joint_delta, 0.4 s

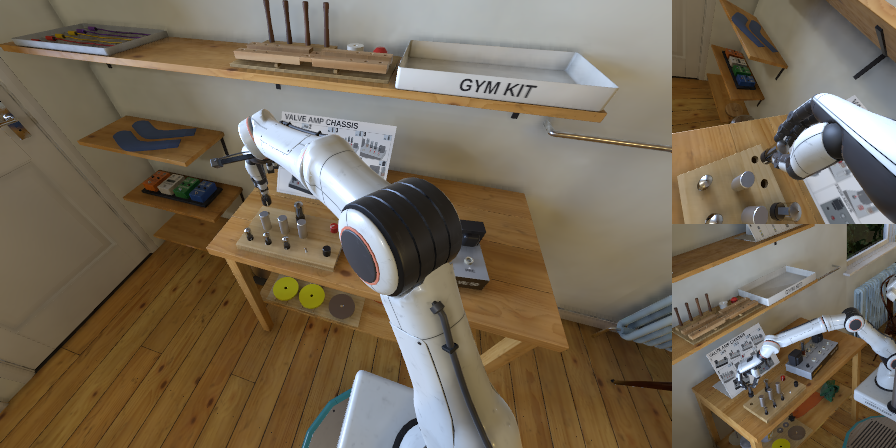R joints -52 33 72 -22 40 6, 554 617 157, 6 5 -100, 74 67 8, 19, tips 22 47 176, 34 87 178, 9 88 178, -14 57 83, -30 58 75. Torso joints 434. Base. Head 19 47. Camera 17 185 680, 64 22 -74, 32 -95 0

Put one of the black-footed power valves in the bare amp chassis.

R536365640487441534485t503533487i497482494m499483493r499502497l500501497 B500500500 E500500
